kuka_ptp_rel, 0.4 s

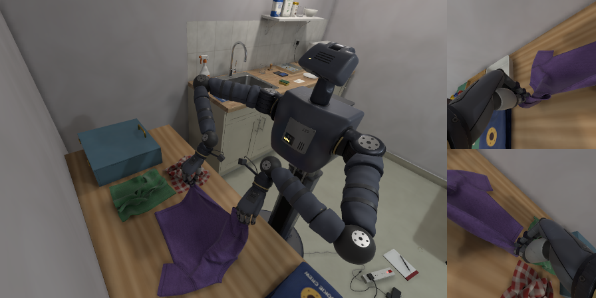R joints 97 59 -124 125 -145 56 -93, 480 -229 952, 0 0 -100, 100 4 0, 0, tips 17 38 125, 22 52 126, 5 50 126, -13 47 122, -28 49 109. L joints 74 29 -86 126 40 -107 104, 447 68 1014, 0 0 -100, -97 -25 0, 0, tips 14 -48 124, 23 -53 127, 3 -48 125, -13 -47 122, -27 -49 109. Torso joints 768. Base. Camera 832 346 1690, -53 -58 -62, -78 62 9

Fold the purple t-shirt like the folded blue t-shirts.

R: PTP_REL {A1 -6.51, A2 3.12, A3 2.42, A4 2.83, A5 -6.12, A6 1.64, A7 1.22}
L: PTP_REL {A1 1.29, A2 -1.20, A3 -6.90, A4 3.14, A5 -0.83, A6 0.30, A7 7.46}
